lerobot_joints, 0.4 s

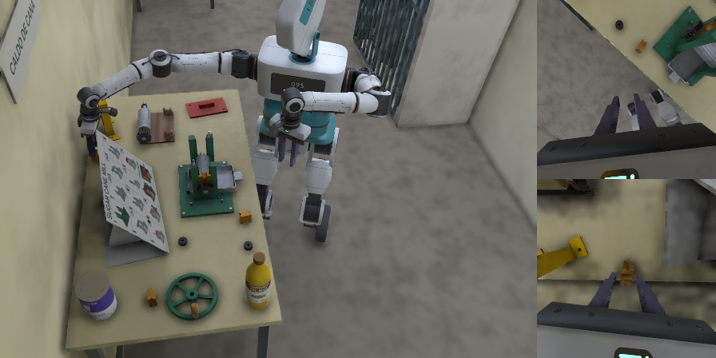R joints 108 72 -122 39 -81 79 -137, 398 -756 863, 3 -14 -99, 98 21 0, 47. L joints 115 11 -90 75 -67 101 46, 464 20 1048, 0 0 -100, -35 -94 0, 32. Torso joints 292. Base. Camera 1664 145 2251, -67 -10 -73, -19 98 4
{"right_j1.pos": 108.2, "right_j2.pos": 72.4, "right_j3.pos": -122.3, "right_j4.pos": 39.3, "right_j5.pos": -80.7, "right_j6.pos": 79.1, "right_j7.pos": -136.8, "right_grip.pos": 37, "left_j1.pos": 114.7, "left_j2.pos": 11.0, "left_j3.pos": -90.1, "left_j4.pos": 75.3, "left_j5.pos": -67.5, "left_j6.pos": 100.6, "left_j7.pos": 46.0, "left_grip.pos": 25, "t1.pos": 291.7, "forward.pos": 0.0, "left.pos": 0.0, "turn_left.pos": 0.0}

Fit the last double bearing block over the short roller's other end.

{"right_j1.pos": 105.8, "right_j2.pos": 72.4, "right_j3.pos": -122.0, "right_j4.pos": 39.3, "right_j5.pos": -79.4, "right_j6.pos": 77.2, "right_j7.pos": -136.8, "right_grip.pos": 37, "left_j1.pos": 114.7, "left_j2.pos": 11.1, "left_j3.pos": -90.1, "left_j4.pos": 75.3, "left_j5.pos": -67.5, "left_j6.pos": 100.6, "left_j7.pos": 46.0, "left_grip.pos": 25, "t1.pos": 291.8, "forward.pos": 0.0, "left.pos": 0.0, "turn_left.pos": 0.0}
